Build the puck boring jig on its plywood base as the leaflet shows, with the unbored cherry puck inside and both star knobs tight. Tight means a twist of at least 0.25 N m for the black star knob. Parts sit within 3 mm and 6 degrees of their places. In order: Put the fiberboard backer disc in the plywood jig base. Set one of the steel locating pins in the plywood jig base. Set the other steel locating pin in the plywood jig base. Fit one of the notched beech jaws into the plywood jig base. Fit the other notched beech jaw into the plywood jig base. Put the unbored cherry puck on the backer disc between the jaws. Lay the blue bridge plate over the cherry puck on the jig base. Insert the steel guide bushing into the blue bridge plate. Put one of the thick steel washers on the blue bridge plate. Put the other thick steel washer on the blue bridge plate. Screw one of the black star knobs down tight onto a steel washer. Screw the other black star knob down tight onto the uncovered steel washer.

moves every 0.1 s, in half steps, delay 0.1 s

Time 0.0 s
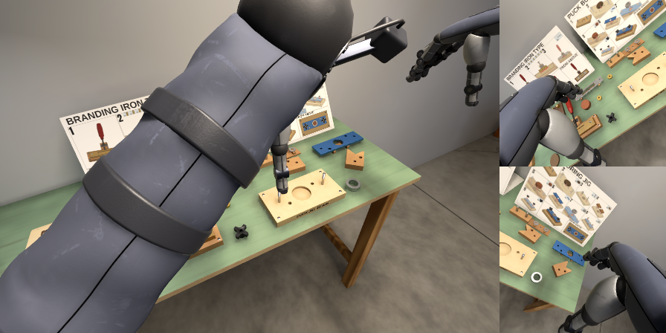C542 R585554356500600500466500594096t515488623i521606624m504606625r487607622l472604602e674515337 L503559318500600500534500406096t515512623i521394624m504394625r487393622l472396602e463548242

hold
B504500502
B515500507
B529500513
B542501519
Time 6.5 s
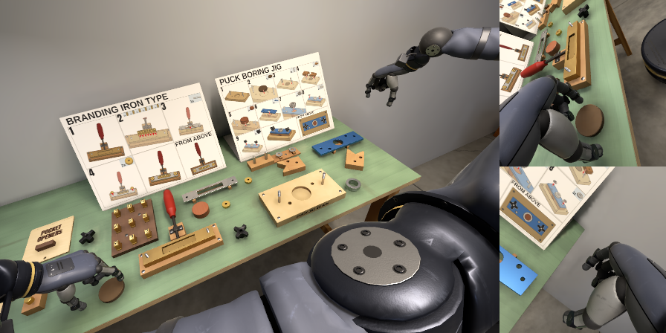C542 R605606446500600500448500585047t515505624i515589626m506544574r490540566l478539560e684554379 L406635302500600500428501430047t515496625i515411626m506457574r490460566l479461560e446564244

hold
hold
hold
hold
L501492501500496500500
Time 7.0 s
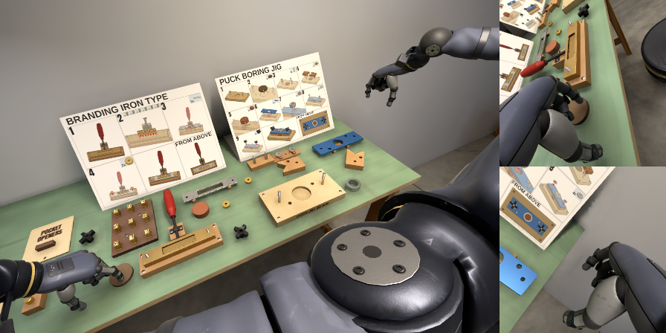C542 R605606446500600500448500585047t515505624i515589626m506544574r490540566l478539560e684554379 L406635302500600500428500430047t515496625i515411626m506457574r490460566l479461560e446564244

L500486503500490500500
L503484508500482500500
L505486513500474500500
L506490520500468500500
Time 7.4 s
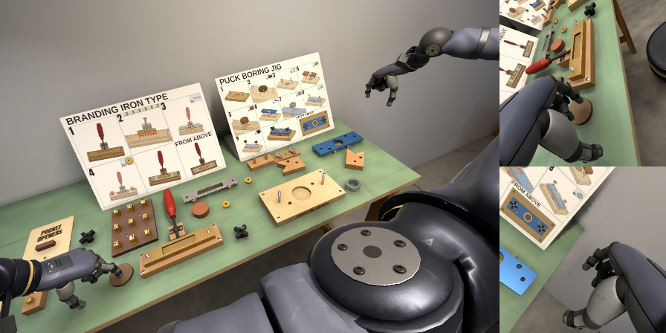C542 R605606446500600500448500585047t515505624i515589626m506544574r490540566l478539560e684554379 L407632303500600500434500425047t515496625i515411626m506457574r490460566l479461560e447563242

L508494524500466500500
L507496525501464501500
L507498525501464501500
L507502525500464500500
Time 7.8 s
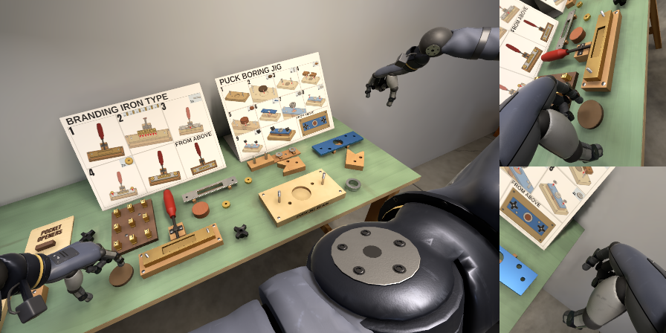C542 R605606446500600500448500585047t515505624i515589626m506544574r490540566l478539560e684554379 L408631308500600500454500411047t515496625i515411626m506457574r490460566l479461560e449561236

L507504525500464500500
L507506522500466500500
L506510517500470500500
L503514508501480501500
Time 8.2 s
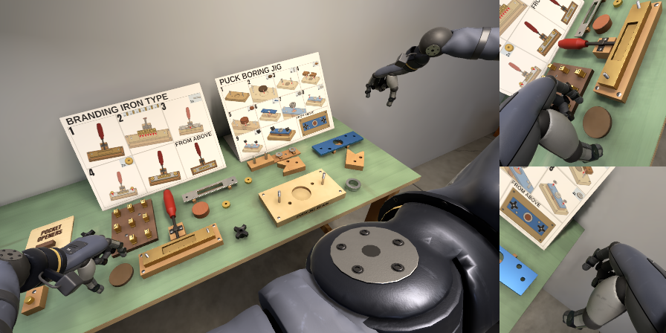C542 R605606446500600500448500585047t515505624i515589626m506544574r490540566l478539560e684554379 L409632313500600500480500402047t515496625i515411626m506457574r490460566l479461560e450560233

L500514503501488501500
L500508500
hold
hold
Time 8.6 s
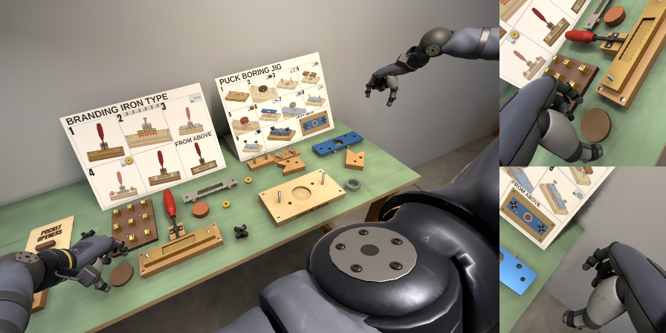C542 R605606446500600500448500585047t515505624i515589626m506544574r490540566l478539560e684554379 L410634314500600500490500400047t515496625i515411626m506457574r490460566l479461560e450560232

hold
L501506501
L501510501
L500512500499500499500
L500512500
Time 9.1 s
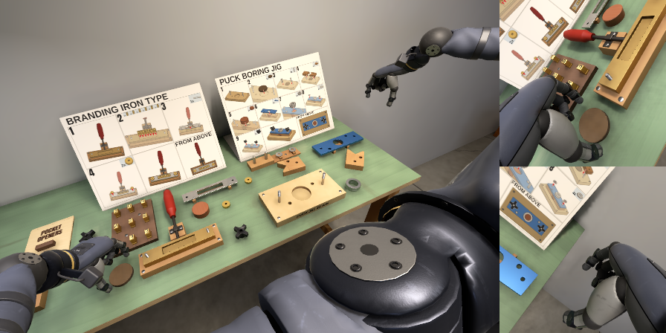C542 R605606446500600500448500585047t515505624i515589626m506544574r490540566l478539560e684554379 L410636315500600500490500400047t515496625i515411626m506457574r490460566l479461560e450560233

L500512500
L500510500
L500510500
L500512500
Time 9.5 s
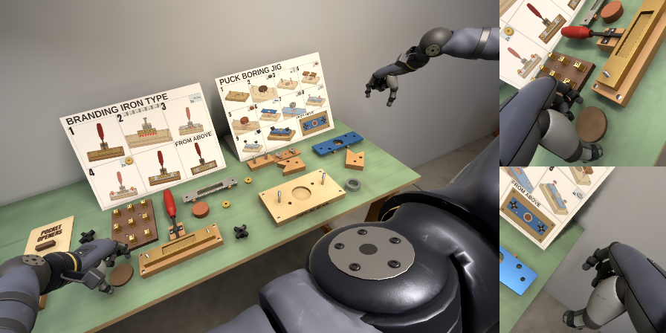C542 R605606446500600500448500585047t515505624i515589626m506544574r490540566l478539560e684554379 L410638315500600499490500400047t515496625i515411626m506457574r490460566l479461560e450560234

L500512500
L501510501
L501510501t500498500i500501500
L501508499t500496500i500503500
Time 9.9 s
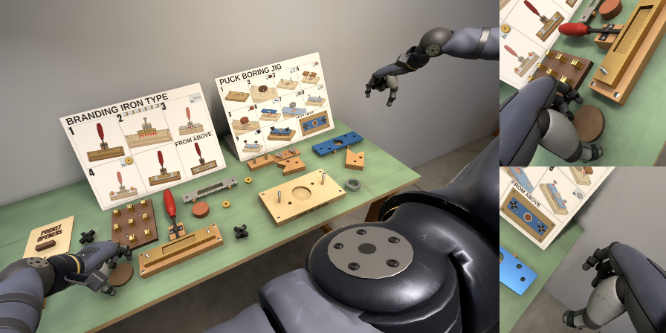C542 R605606446500600500448500585047t515505624i515589626m506544574r490540566l478539560e684554379 L410640315500600500490500400046t515496625i515411626m506457574r490460566l479461560e450561234

L500500500
Lt499496500i500503500
Lt499496500i500504500
Lt500497500i500504500
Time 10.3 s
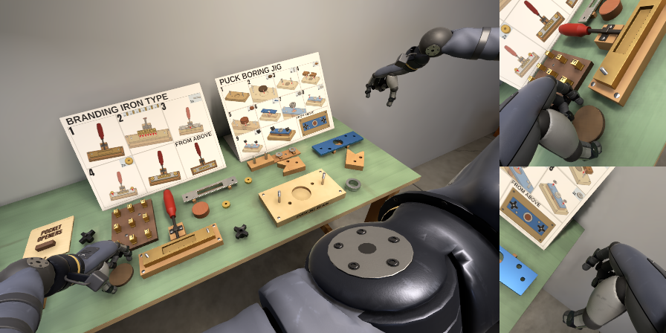C542 R605606446500600500448500585047t515505624i515589626m506544574r490540566l478539560e684554379 L410640315500600500490500400041t515491625i515413626m506457574r490460566l479461560e450561234

Lt500497500
Lt500497500i500504500
Lt500497500i500504500
Lt500497500
Lt500497500i500504500
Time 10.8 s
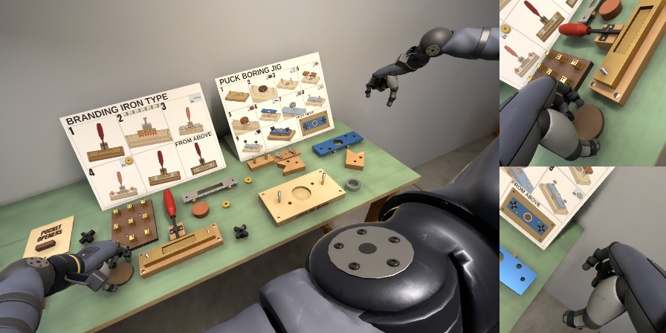C542 R605606446500600500448500585047t515505624i515589626m506544574r490540566l478539560e684554379 L410640315500600500490500400035t515487625i515417626m506457574r490460566l479461560e449561235

Lt500497500i500504500
Lt500501500i501500500
Lt501493499i501508499m500500499r500500499l500500499
Lt502484498i502516498m500500497r500500497l500500497
Lt502478496i502522496
Li502521497m500500497r500500497
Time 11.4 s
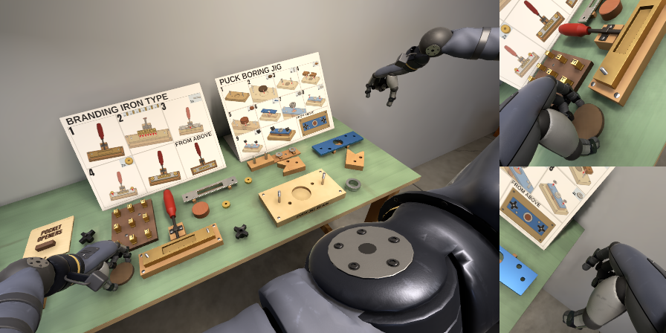C542 R605606446500600500448500585047t515505624i515589626m506544574r490540566l478539560e684554379 L410640315500600500490500400032t515485624i515419625m506457573r490460565l479461559e450561235

L500498500t501478496i502523496m500500497r500500497l501499497
L500484500m500500497
L500464500m500500497r500500497
L503436500500504500500m500500497r500500497l500500498
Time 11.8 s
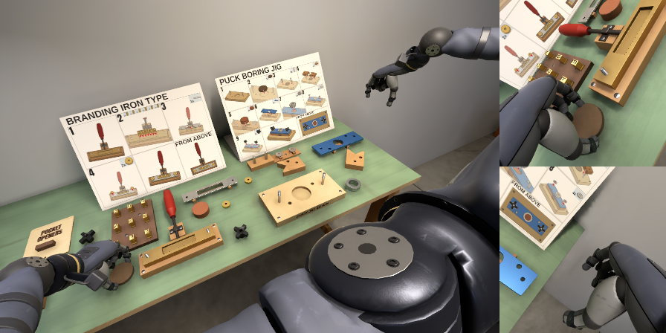C542 R605606446500600500448500585047t515505624i515589626m506544574r490540566l478539560e684554379 L410639315500600499490500400031t515484624i515420625m506457569r490460561l479460555e450561234

L507414504500508500500
L523404510500512500500m500500497r500499498l500500498
L540406518500514500500
L559420527500514500500
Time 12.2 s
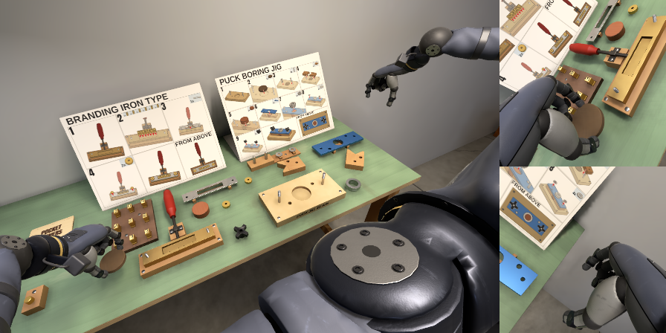C542 R605606446500600500448500585047t515505624i515589626m506544574r490540566l478539560e684554379 L412622316500600500485500401031t515484624i515420625m506457566r491460558l479460553e451558231

L578440537499514499500m500499498r499499499l500499499
L591468543499514499500
L598488547501516499500
L601502547501516499500m500499499r500499499l500499499
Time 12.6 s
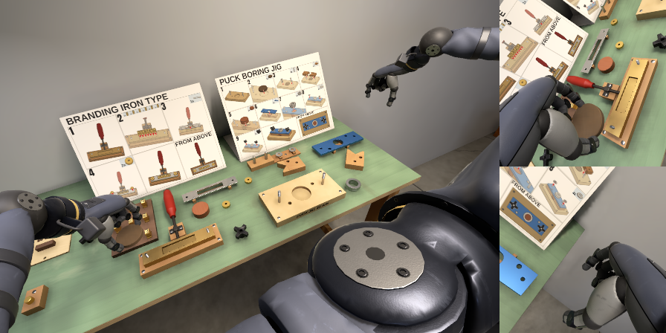C542 R605606446500600500448500585047t515505624i515589626m506544574r490540566l478539560e684554379 L428609323500600499474499403031t515484624i515420625m506456563r490459557l479459552e452557229

L601510547501514499500
L601512547501514499500
L601510547500514500500
L601510547500514500500
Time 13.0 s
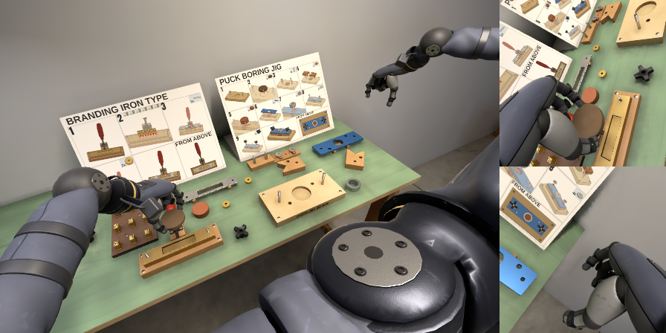C542 R605606446500600500448500585047t515505624i515589626m506544574r490540566l478539560e684554379 L450611333500600500464500407032t515484624i515420625m506455562r490458556l478458551e450559234

L601510547500514500500e479516552
L601510547501514499500e481516562
L601510547501516499500e481520567
L599512546500516500500e485524578
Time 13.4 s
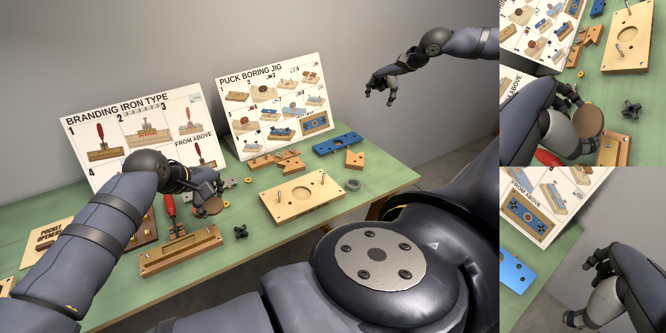C542 R605606446500600500448500585047t515505624i515589626m506544574r490540566l478539560e684554379 L472613344500600500454500411032t515484624i515420625m506455562r490458556l478458551e446562245

L599510546500514500500e489526588
L601510547501514499500e494524592
L601512547500514500500e498522599
L599512546500514500500
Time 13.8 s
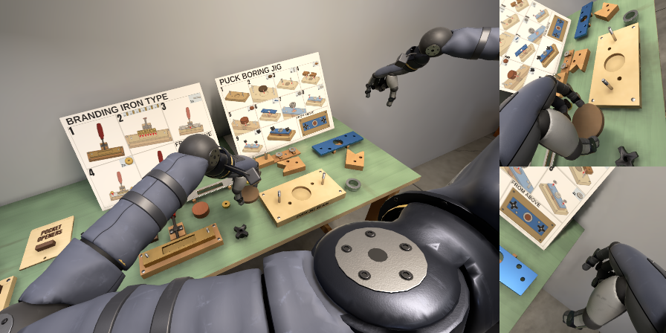C542 R605606446500600500448500585047t515505624i515589626m506544574r490540566l478539560e684554379 L493615354500600500444500417032t515484624i515420625m506455562r490458556l478458551e443568264

L599514546501514499500
L598522544501514499500
L594532543500514500500
L579546535500514500500
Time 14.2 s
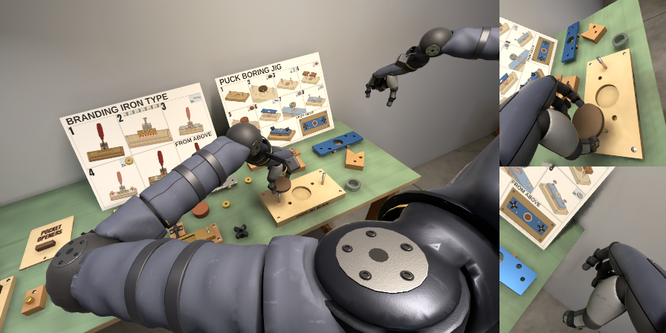C542 R605606446500600500448500585047t515505624i515589626m506544574r490540566l478539560e684554379 L515619364500600499436500423032t515484624i515420625m506455562r490458556l478458551e446574287

L562554527501512499500
L535552516503508500500
L512540505503506500500e510518510
L501522499e501502501
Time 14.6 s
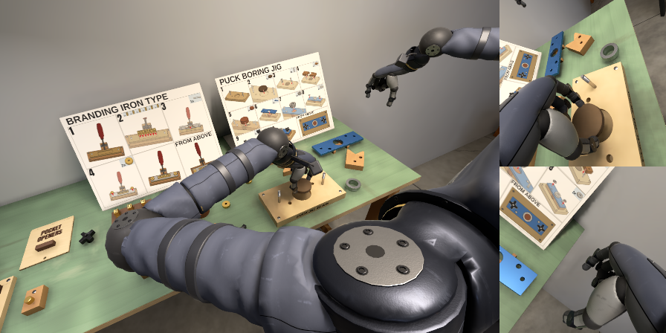C542 R605606446500600500448500585047t515505624i515589626m506544574r490540566l478539560e684554379 L529629370500600499429499429032t515484624i515420625m506455562r490458556l478458551e452581300

L500506500500500500500
hold
hold
L499500499
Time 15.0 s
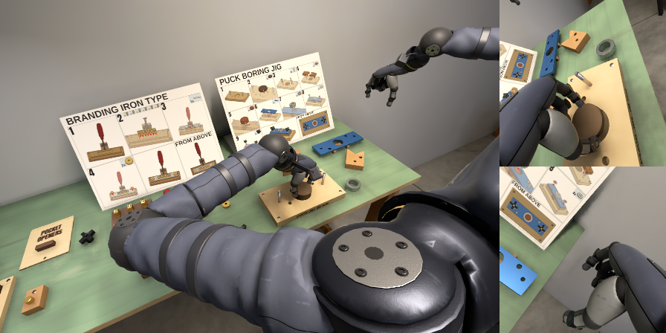C542 R605606446500600500448500585047t515505624i515589626m506544574r490540566l478539560e684554379 L529632370500600499429499430032t515484624i515420625m506455562r490458556l478458551e453582300

L497504494
L497506492
L497506494
L499506499
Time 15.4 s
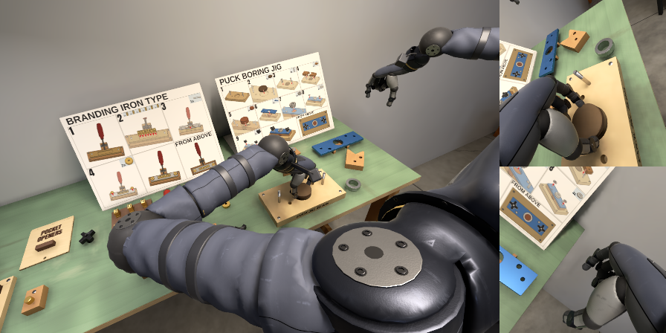C542 R605606446500600500448500585047t515505624i515589626m506544574r490540566l478539560e684554379 L529633369500600499429499430032t515484624i515420625m506455562r490458556l478458551e452582299

L500506500
hold
hold
Li502521497r500499500
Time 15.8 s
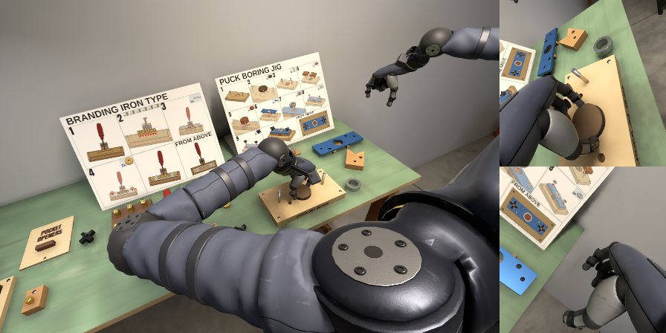C542 R605606446500600500448500585047t515505624i515589626m506544574r490540566l478539560e684554379 L528634369500600499429500430032t515484624i515420625m506455562r490458556l478458551e452582299

Lt501490499i501510499
L500498500t500501500i500499500r500501500
Lt500502500i500499500r500501500
Lt500503500i500497500
Lt500503500i500497500
Lt500506500i500495500m500501503r500501502l500501502
Li500497500m500502507r500501503l500501503
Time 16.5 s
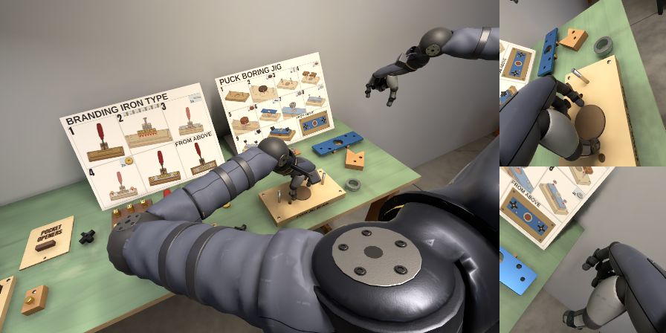C542 R605606446500600500448500585047t515505624i515589626m506544574r490540566l478539560e684554379 L528634369500600499429500430037t515488625i515417625m506455562r490458556l478458551e452582299

Li500499500m500501508r500501507l501503504
L500498500t500501500m500501507l501501505
L500488500m500500505r500500505
L499478504501502501500r500500503l500500503
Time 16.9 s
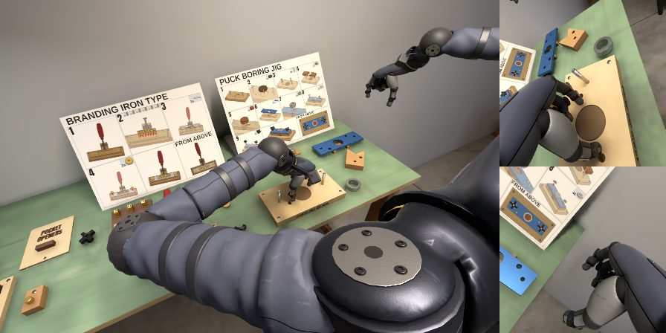C542 R605606446500600500448500585047t515505624i515589626m506544574r490540566l478539560e684554379 L528634369500600499429499430042t515493625i515414625m506457570r490460562l479461555e452582299

L489468520501504501500m500500502
L480464536500504500500t500498500i500504500r500500502l500501502
L469466554500506500500t500489500i500512500
L463470567500508500500i500512500
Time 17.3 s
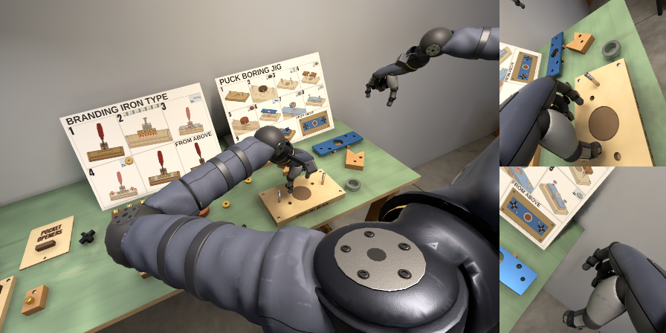C542 R605606446500600500448500585047t515505624i515589626m506544574r490540566l478539560e684554379 L526628373499600500427500431041t515492625i515415625m506457574r490460565l479461558e452579301

L459474574500508500500t500490500i500512500
L458478578500508500500t500491500i500510500
L458482578500508500500t500491500i500505500
L458484578500508500500t500492500i500505500
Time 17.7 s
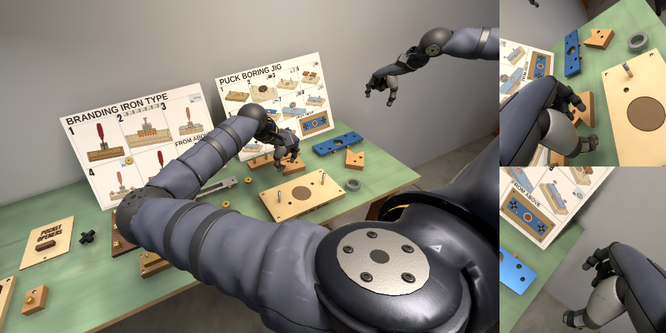C542 R605606446500600500448500585047t515505624i515589626m506544574r490540566l478539560e684554379 L518622389500600500423499436022t515480625i515429625m506457574r490460566l479461559e455576309

L458490575500508500500t500496499i500506499r500500499
L458494575501508501500t500498500i500502500r499500500
L463506567501506501500t500494499i500505499e536492547
L469516554501504501500t500499500i500499500
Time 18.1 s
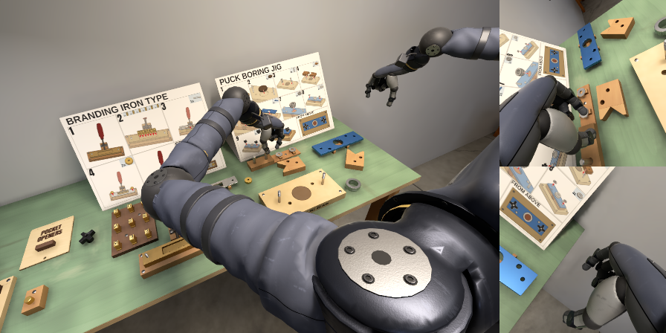C542 R605606446500600500448500585047t515505624i515589626m506544574r490540566l478539560e684554379 L509620405500600499419500441012t515473624i515435625m506457574r490460566l479461559e462575319

L481524532501504501500
L492524512
L497516503r501500500
hold
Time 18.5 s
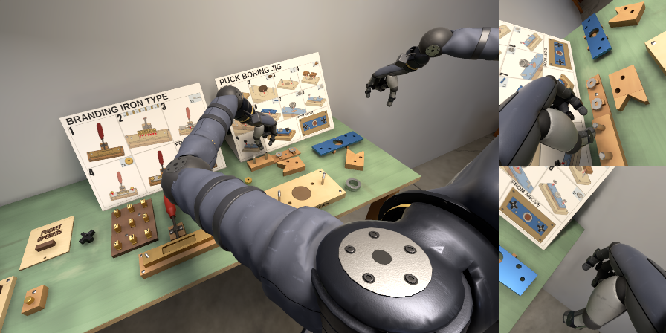C542 R605606446500600500448500585047t515505624i515589626m506544574r490540566l478539560e684554379 L504624413500600500417500444010t515471624i516435625m506457574r490460566l478461559e468576325

hold
L499510499500500500500
L499522499
L499528499
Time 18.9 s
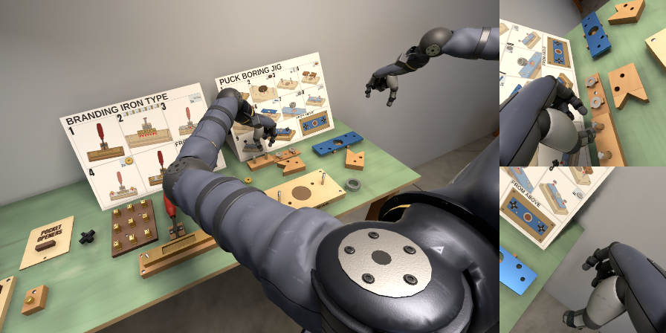C542 R605606446500600500448500585047t515505624i515589626m506544574r490540566l478539560e684554379 L504625413500600500417500444011t515472624i516435625m506457574r490460566l479461559e468577325

L499526499t500496500i500503500
L501524499
L501520499t500496500i500503500
Lt500496500i500504500
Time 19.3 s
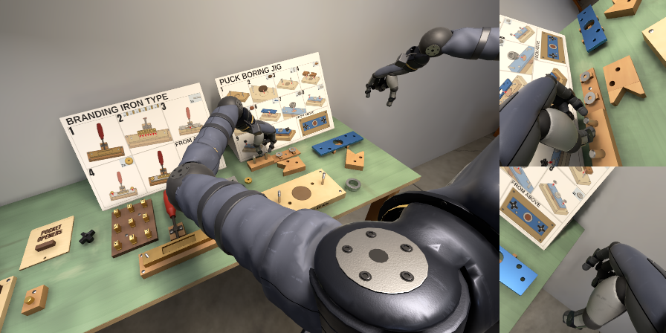C542 R605606446500600500448500585047t515505624i515589626m506544574r490540566l478539560e684554379 L504631413500600500418500443007t515469624i516436625m506457574r490460566l479461559e469580325

L500504500t500496500
Lt500496500i500504500
Lt500496500i500504500
Lt500496500i500504500
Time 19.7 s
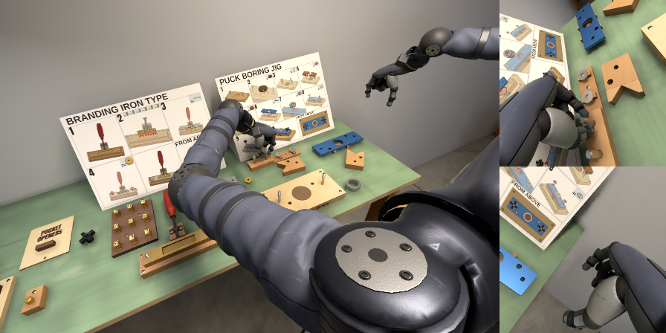C542 R605606446500600500448500585047t515505624i515589626m506544574r490540566l478539560e684554379 L504633413500600500417500444001t515465624i516440625m506457574r490460566l479461559e469581325

Lt500499500i500501500
Lt501494498i501505498m500500499r500500499
Lt501489496i502511496m500500497r500500497l501499498
L500498500t501486495i502513495
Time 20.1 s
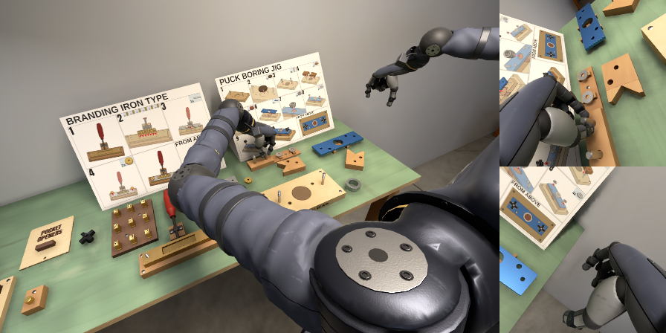C542 R605606446500600500448500585047t515505624i515589626m506544574r490540566l478539560e684554379 L504633413500600500417500444000t515464625i516442626m506457574r491460566l479461559e469581325

L500484500m500500497r500500497l501499497
L501466499i502514495m500500497r500500497
L500444494m500500497l500500498
L504432484m500500497r499500497l500500498e478462491
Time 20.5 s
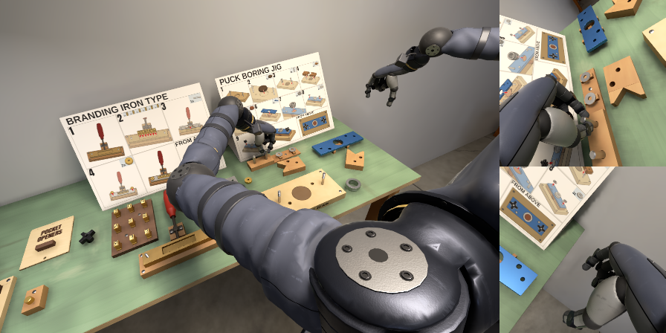C542 R605606446500600500448500585047t515505624i515589626m506544574r490540566l478539560e684554379 L504629413500600500418500443000t515462624i516443625m506457570r491460562l479460556e468579325

L512442454
L522462420499500499500t502487495i502513495m500500497r500500497l500499498
L526480401
L527490400m500500497r500499497l500499498
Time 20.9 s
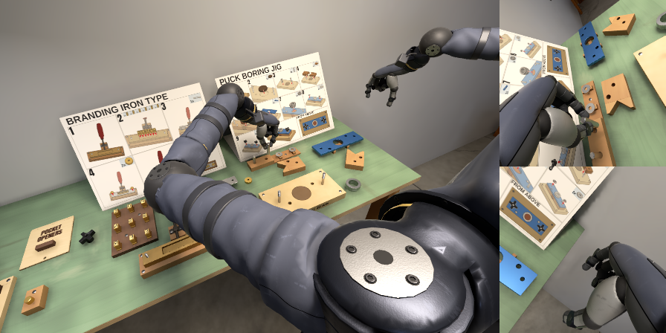C542 R605606446500600500448500585047t515505624i515589626m506544574r490540566l478539560e684554379 L507618404499600500418500443000t515462624i516443625m506456567r490460559l479460554e461574318

L529500398
L530504400m500499498l500499498e463500431
L530508400e469494436
L527514403m500499498r500498499
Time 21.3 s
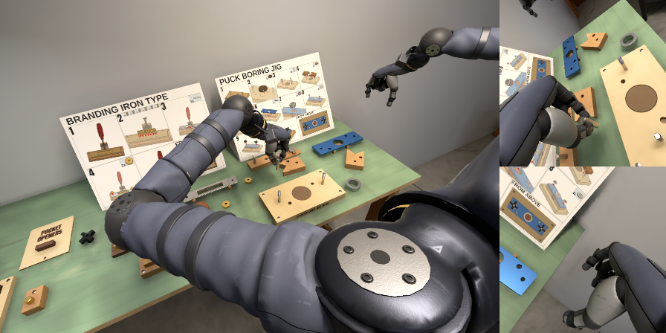C542 R605606446500600500448500585047t515505624i515589626m506544574r490540566l478539560e684554379 L513617382500600500418500443000t515462624i516443625m506456564r490459557l478459552e452574303

L525522411
L521528427
L512530454
L506530479
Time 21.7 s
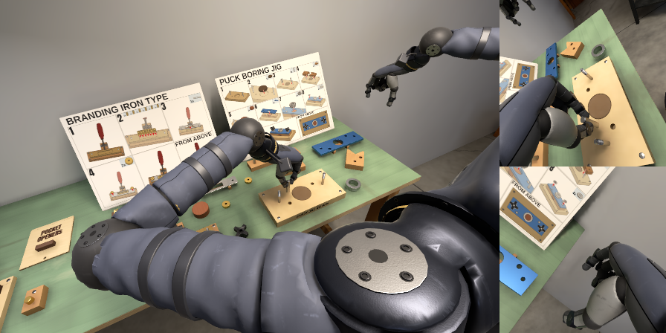C542 R605606446500600500448500585047t515505624i515589626m506544574r490540566l478539560e684554379 L518621363500600500418500443000t515462624i516443625m506455563r490457556l478458551e447575290

L501518493
L501506499
hold
hold
L500500500
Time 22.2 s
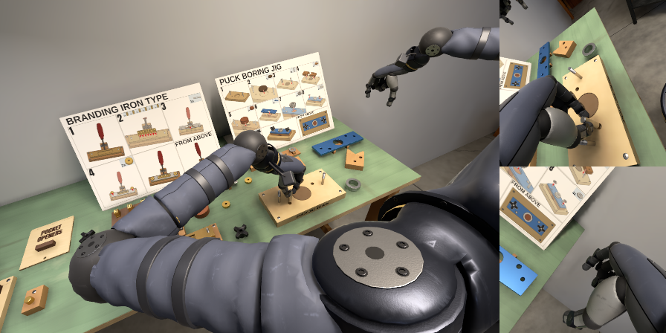C542 R605606446500600500448500585047t515505624i515589626m506544574r490540566l478539560e684554379 L519625360500600500418500443000t515462624i516443625m506455563r490457556l478458551e447577288

L497504500503500497500
L497510500505500494500
L496510499507500495500
L499508499
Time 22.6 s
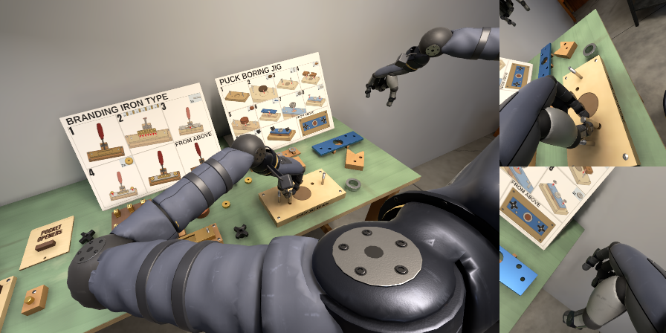C542 R605606446500600500448500585047t515505624i515589626m506544574r490540566l478539560e684554379 L519627360503600502418503444000t515462624i516443625m506455563r490457556l478458551e447578286

L500508500501500499500
L501510499
L500510500
L500510500
